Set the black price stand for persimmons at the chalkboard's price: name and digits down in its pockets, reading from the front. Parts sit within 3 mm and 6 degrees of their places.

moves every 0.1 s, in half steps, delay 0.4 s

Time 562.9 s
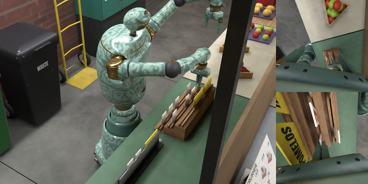C537 R594800663500600500414499552003e543739611 L617735723500600500550500414110e566702769

R493420493
R487404484
R475404466
R462420447
R453440429e464468420
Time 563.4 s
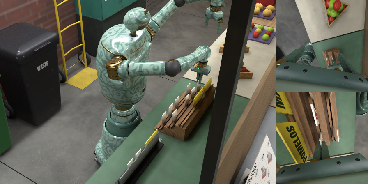C537 R594795663500600500414500552003e543736611 L617735723500600500550500414110e566702769

R444462417
R440484410
R437500407
R437504407
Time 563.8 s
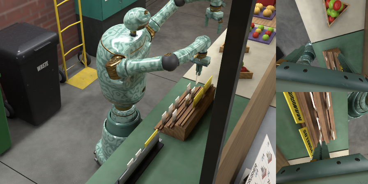C537 R589776657500600500414500551003e538724604 L617735723500600500550500414110e566702769

R437506407
R437506407
R437506410
R437508410
